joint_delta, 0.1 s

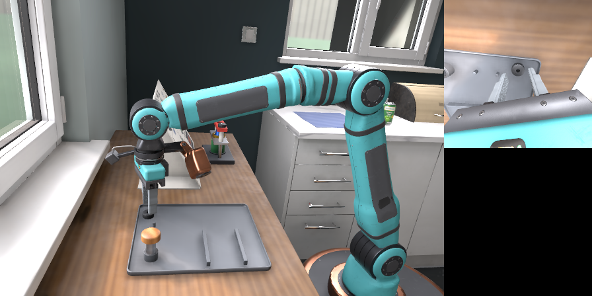R joints -5 17 87 0 76 167, 822 69 41, 0 -1 -100, 32 -95 0, 43. Camera 784 800 473, -17 -92 -35, -98 16 8

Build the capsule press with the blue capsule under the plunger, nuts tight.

R499503500501495503500
